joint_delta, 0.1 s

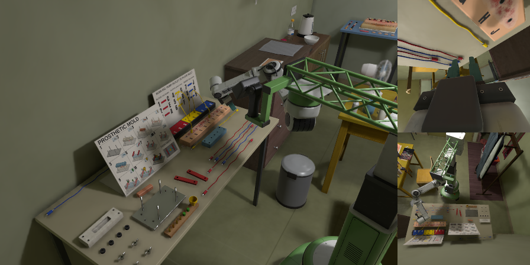R joints 37 103 -117 90 88 -94 -17, 893 -163 98, -14 -54 -83, 92 -37 9, 26. Torso joints 362. Base. Camera -275 1103 1086, 63 -53 -57, -65 -76 -1

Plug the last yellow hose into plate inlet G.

R489495433522389539405500 B500500500
